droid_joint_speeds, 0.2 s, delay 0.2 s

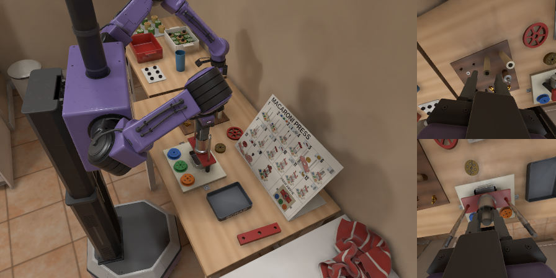R joints 127 3 50 111 -44 -56 86, 374 14 967, 0 0 -100, 20 -98 0, 31. L joints 130 37 17 97 -39 -56 20, 517 328 940, 0 0 -100, -32 -95 0, 40. Torso joints 814. Base. Camera 159 -769 1825, 20 64 -74, 97 -24 5

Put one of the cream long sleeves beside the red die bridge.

[0.35, 0.27, 0.16, 0.50, 0.09, -0.08, 0.21, 0.66, -0.22, -0.09, 0.02, -0.09, -0.05, 0.13, 0.04, 0.57, 0.001, 0.000, 0.000, 0.00]
